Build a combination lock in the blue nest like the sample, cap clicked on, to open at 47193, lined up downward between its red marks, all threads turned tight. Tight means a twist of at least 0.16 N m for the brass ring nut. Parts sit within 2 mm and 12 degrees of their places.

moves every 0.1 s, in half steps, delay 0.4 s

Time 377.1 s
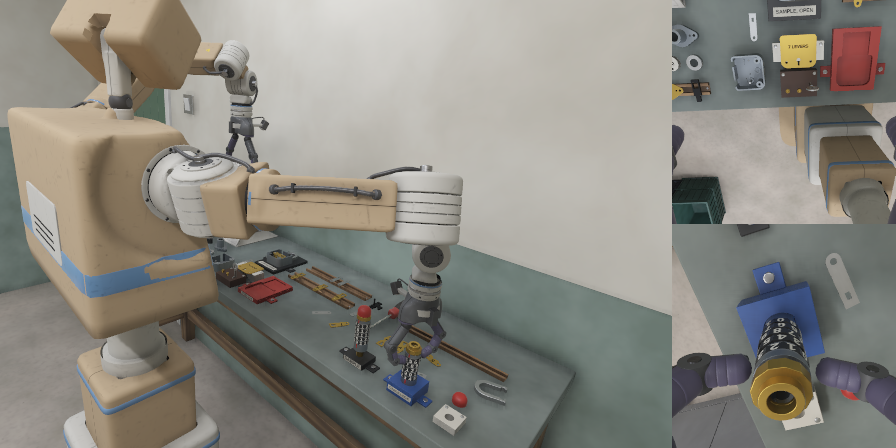C520 R548626417500600500588500547034t500475630i500525630e530535371 L437562537500600500572500431126t500575646i500426647e383492531

Rt500502500i500499500
Rt500501500i500498499
hold
Rt500501500i500497499
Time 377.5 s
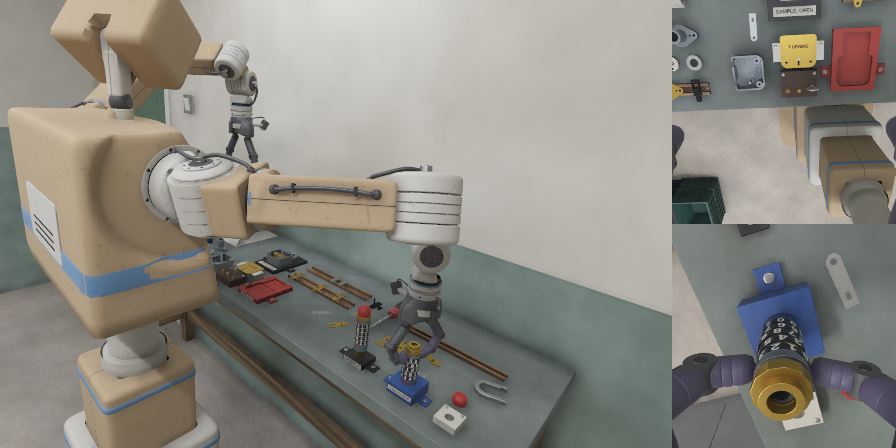C520 R548626416500600500588500547029t500476629i500522630e530535371 L437562537500600500572500431126t500575646i500426647e383492531

Rt500500501i500501501
R496496499500496500500t500502500i500498500
R496496501500482500500
R496496501500466500500
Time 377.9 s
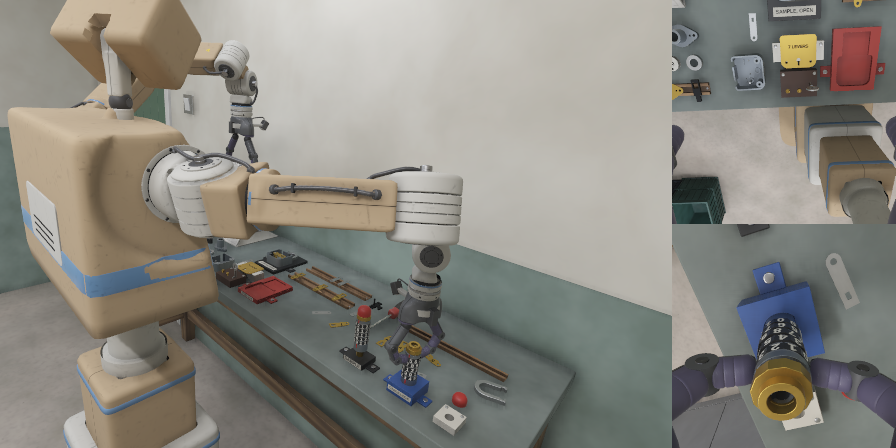C520 R548626416500600500588500547026t500477629i500521629e530535371 L437563537500600500572500431126t500575646i500426647e383492531

R498496501499456498500
R498496501501458498500i500499500
R496496501500474500500i500501500
R496498499
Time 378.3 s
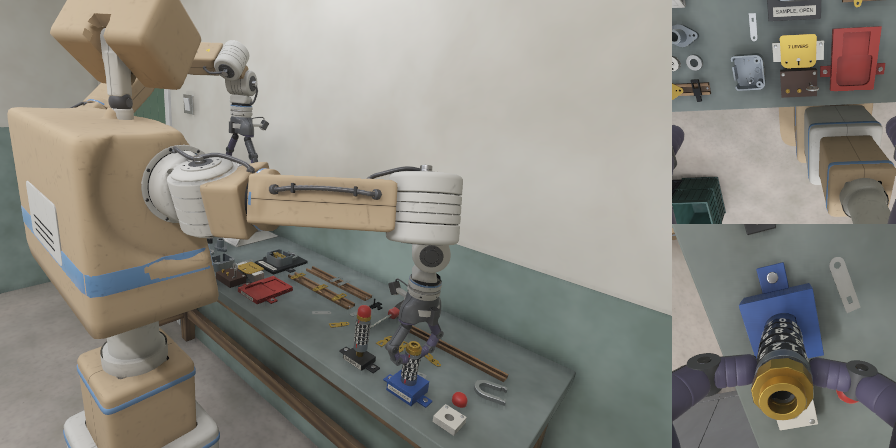C520 R548626417500600500584500555025t500478629i500520630e530535371 L437562537500600500572500431126t500575646i500426647e383492531

hold
hold
hold
hold
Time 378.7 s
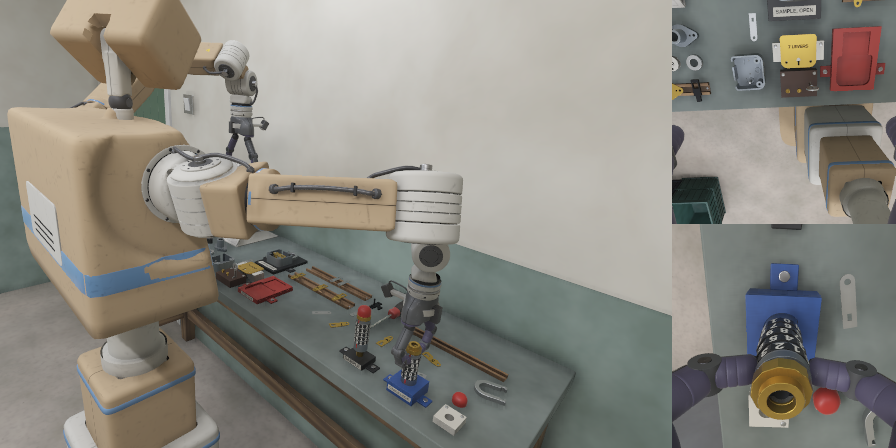C520 R548626417500600500568500573025t500478629i500520630e530535371 L437562537500600500572500431126t500575646i500426647e383492531

Ri500499500
Rt500500501
hold
hold
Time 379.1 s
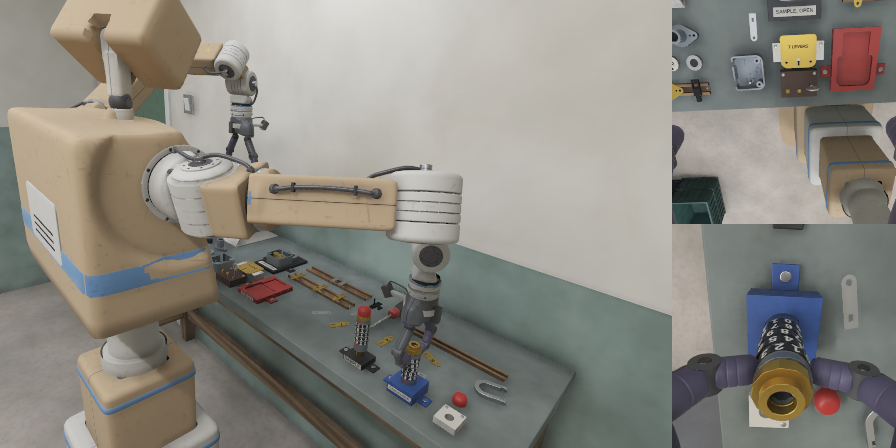C520 R548626417500600500568500573026t500479629i500521630e530535371 L437562537500600500572500431126t500575646i500426647e383492531

hold
Rt500501500
hold
Ri500498500
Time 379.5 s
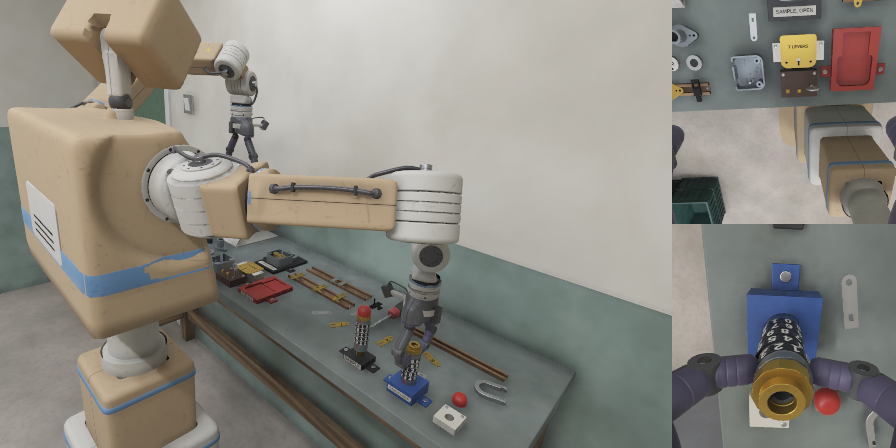C520 R548626417500600500568500573027t500478630i500522630e530535371 L437562537500600500572500431126t500575646i500426647e383492531

hold
Rt500501499
hold
Rt500501500
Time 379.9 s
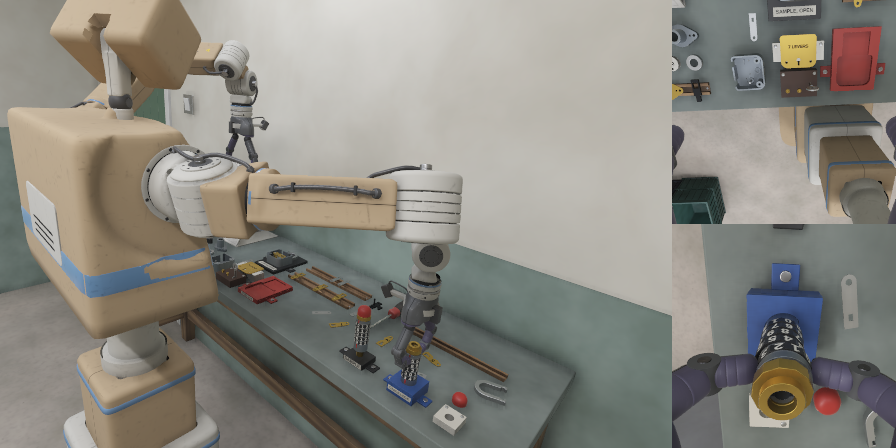C520 R548626417500600500568500573027t500478630i500522630e530535371 L437563537500600500572500431126t500575646i500426647e383492531

hold
Ri500499500
hold
hold
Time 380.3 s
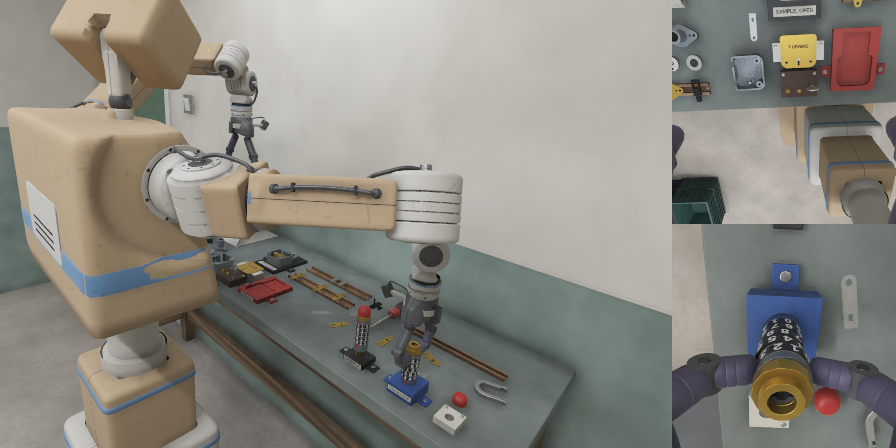C520 R548626417500600500568500573026t500478629i500521630e530535371 L437563537500600500572500431126t500575646i500426647e383492531

Ri500499500
hold
hold
hold
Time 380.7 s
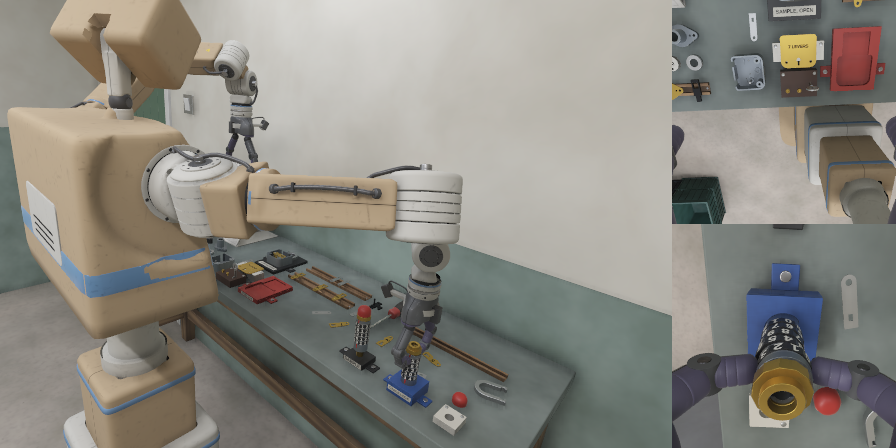C520 R548626417500600500568500573026t500478630i500521631e530535371 L437562537500600500572500431126t500575646i500426647e383492531

hold
hold
Ri500499499
hold
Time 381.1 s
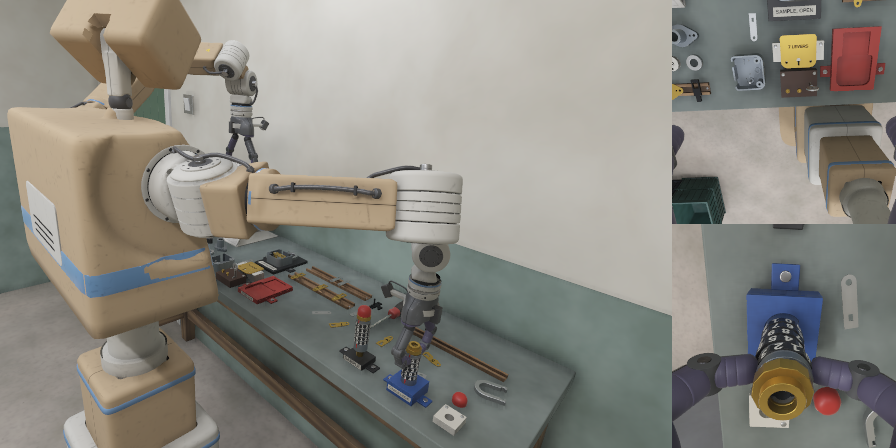C520 R548626417500600500568500573026t500478630i500521631e530535371 L437562537500600500572500431126t500575646i500426647e383492531

hold
hold
Ri500498500
hold
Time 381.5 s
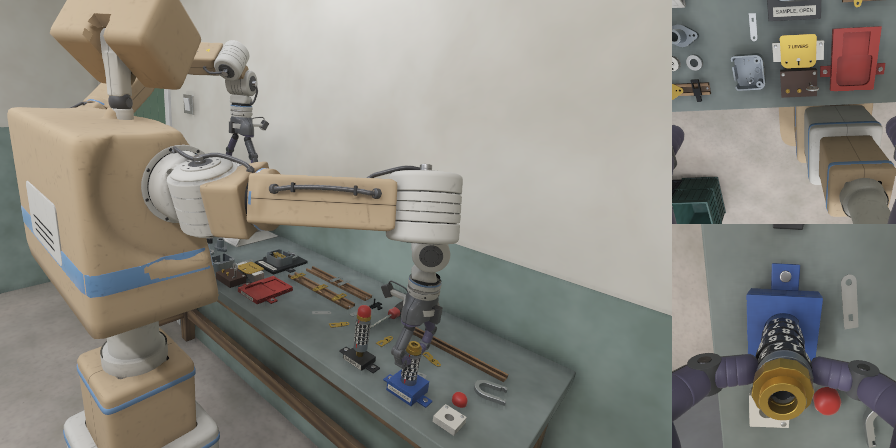C520 R548626417500600500568500573027t500478630i500522631e530535371 L437563537500600500572500431126t500575646i500426647e383492531

hold
hold
hold
hold
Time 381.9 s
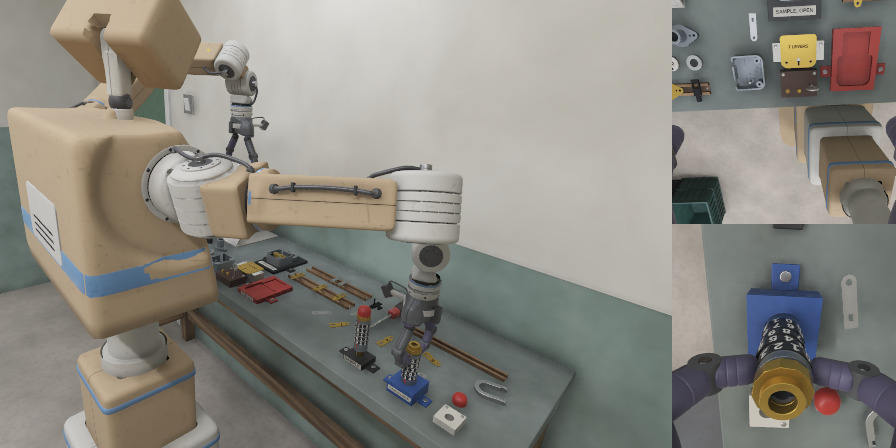C520 R548626417500600500568500573027t500478630i500522631e530535371 L437563537500600500572500431126t500575646i500426647e383492531

Ri500499500
hold
hold
Ri500500499
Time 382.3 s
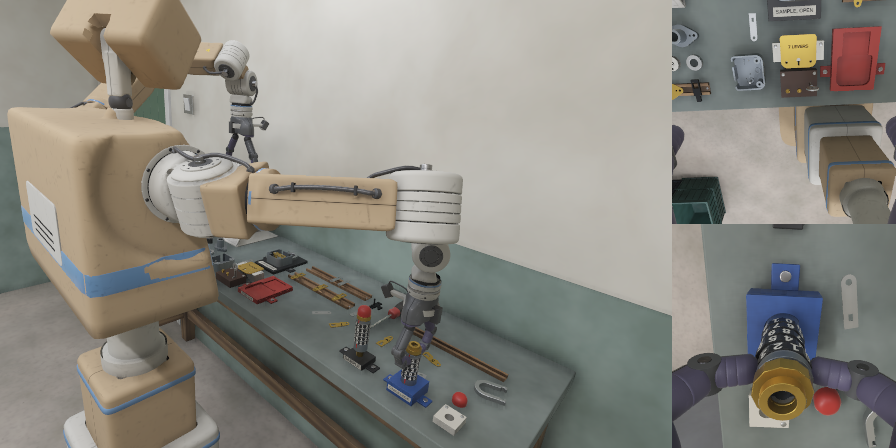C520 R548626417500600500568500573026t500478630i500521631e530535371 L437562537500600500572500431126t500575646i500426647e383492531

hold
hold
Ri500499500
Ri500498500
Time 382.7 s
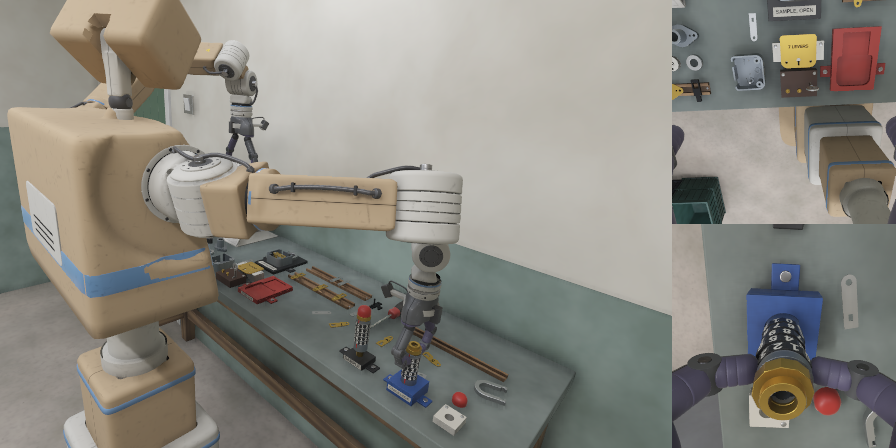C520 R548626417500600500568500573026t500478630i500521631e530535371 L437562537500600500572500431126t500575646i500426647e383492531

hold
Ri500497499
hold
Ri500499500
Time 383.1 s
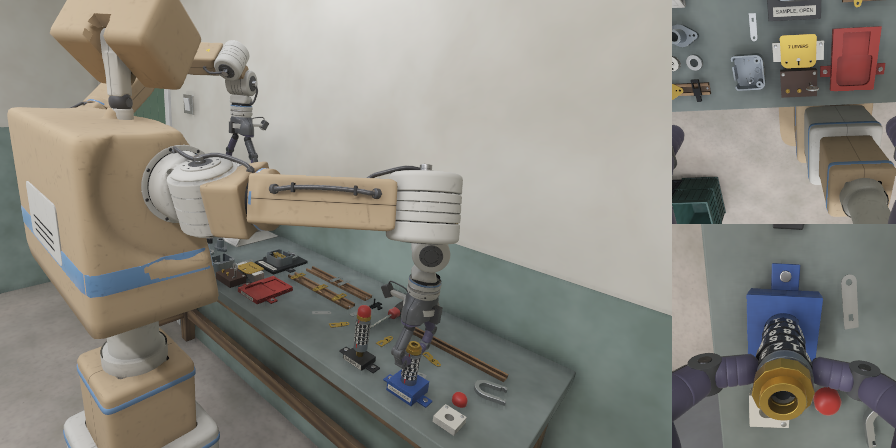C520 R548626417500600500568500573027t500478630i500522630e530535371 L437562537500600500572500431126t500575646i500426647e383492531

hold
hold
hold
R498496499502498499500
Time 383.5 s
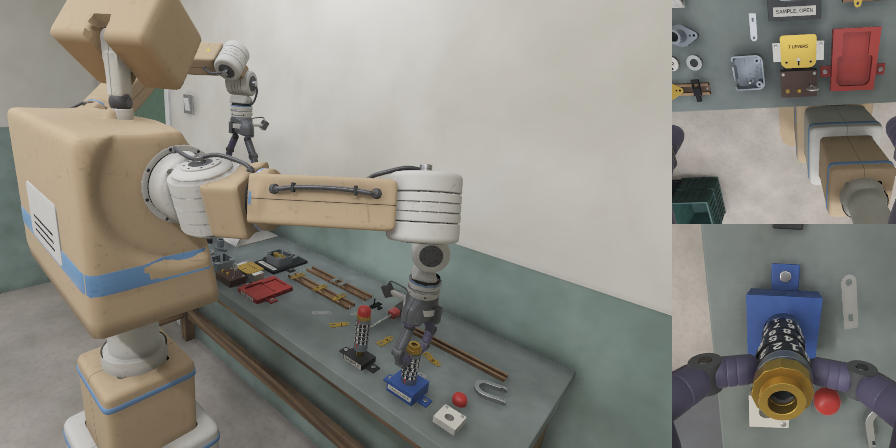C520 R548626417500600500568500573025t500479630i500520630e530535371 L437563537500600500572500431126t500575646i500426647e383492531

R498496501502486499500
R496496501500476500500e502492506
R496498501500482500500
R496498501499492498500
hold
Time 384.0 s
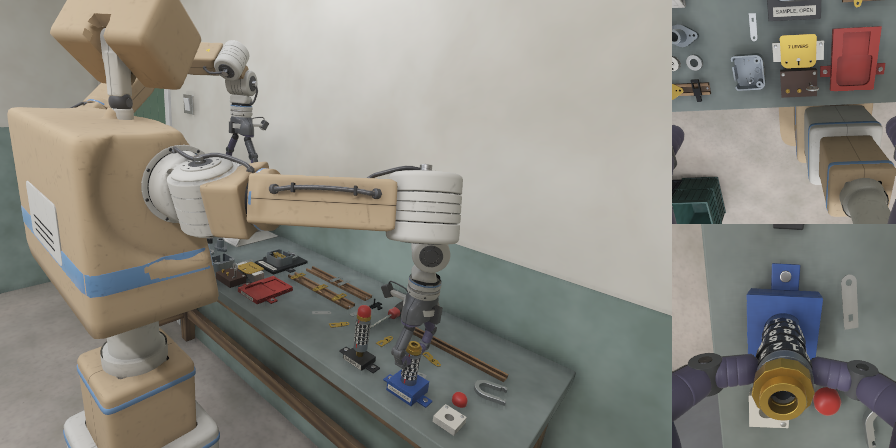C520 R548626417500600500568500573025t500479630i500521631e530535370 L437563537500600500572500431126t500575646i500426647e383492531

R498496499500500500500
hold
hold
hold
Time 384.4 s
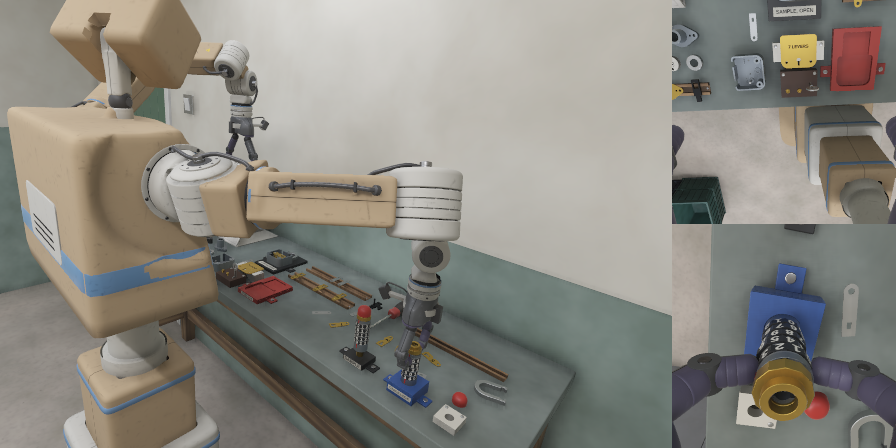C520 R548626417500600500559500581026t500478630i500521631e530534371 L437563537500600500572500431126t500575646i500426647e383492531

hold
hold
hold
hold
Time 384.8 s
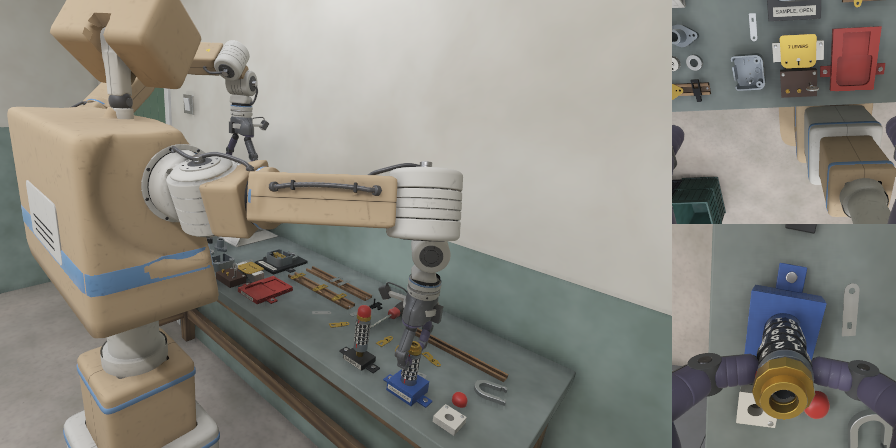C520 R548626417500600500559500581026t500478630i500521631e530534371 L437563537500600500572500431126t500575646i500426647e383492531

Rt500499500
Rt500498500i500501500
Rt500496500i500504500
Rt500495500i500505500
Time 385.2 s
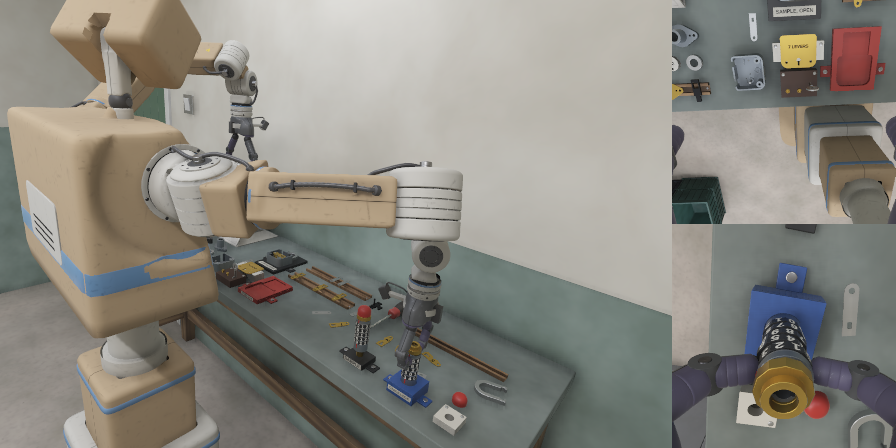C520 R548626417500600500559500581026t500478630i500521631e530534371 L437562537500600500572500431126t500575646i500426647e383492531

hold
Ri500503500
hold
hold
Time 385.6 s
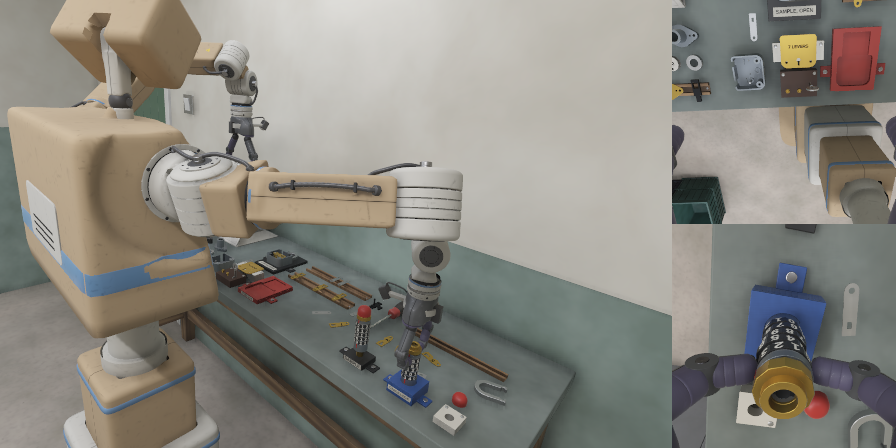C520 R548626417500600500559500581029t500476630i500523631e530534371 L437563537500600500572500431126t500575646i500426647e383492531

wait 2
R498508501500496500500
R496518501500490500500
R496522499500490500500
R496520499500490500500
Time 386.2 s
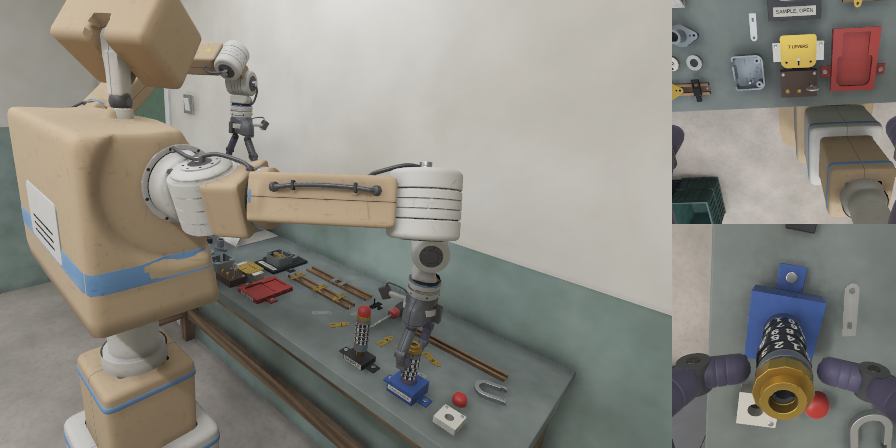C520 R548626417500600500559500581038t500472630i500527631e530534371 L437562537500600500572500431126t500575646i500426647e383492531

R496510499
hold
hold
R498496501t500506500i500495500
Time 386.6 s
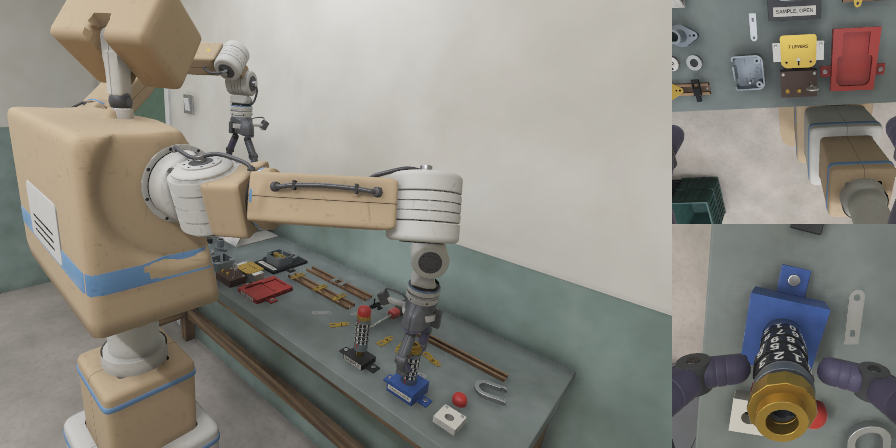C520 R548629417500600500555500584038t500472630i500527631e530536372 L437563537500600500572500431126t500575646i500426647e383492531

hold
Ri500495500
Rt500500499i500498499
Rt500500499i500498498
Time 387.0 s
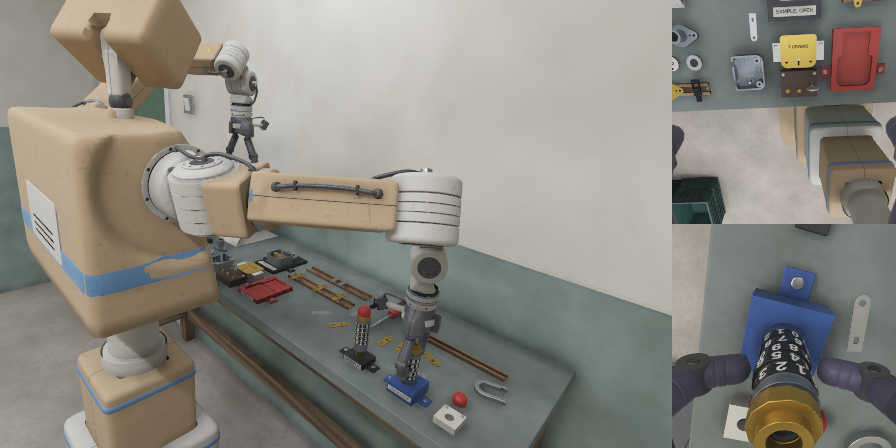C520 R547631417500600500553500585038t500473630i500527631e530536372 L437562537500600500572500431126t500575646i500426647e383492531

Rt500501500i500499500
Rt500499500i500497499
Rt500499501i500501501
Rt500502499i500497499
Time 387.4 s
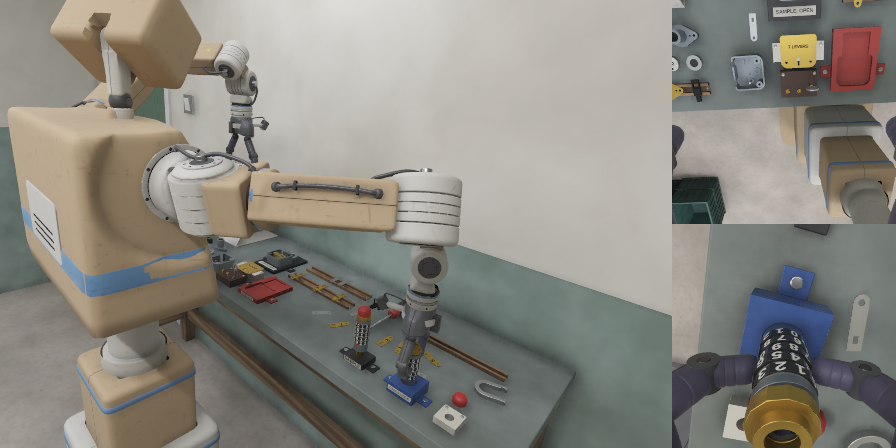C520 R548631417500600500553500585028t500477630i500522630e530536372 L437562537500600500572500431126t500575646i500426647e383492531

Rt500501500i500500501
Rt500502499i500497499
hold
Rt500502500i500497499
hold
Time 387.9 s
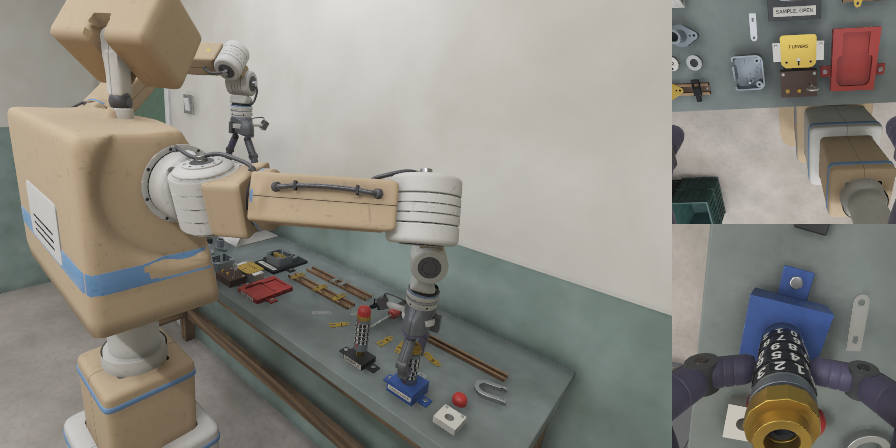C520 R548631417500600500553500585027t500477630i500521630e530536372 L437563537500600500572500431126t500575646i500426647e383492531

hold
R496496501499500498500t500501500i500498500
R498496501499502498500i500499500
R498498501500514500500
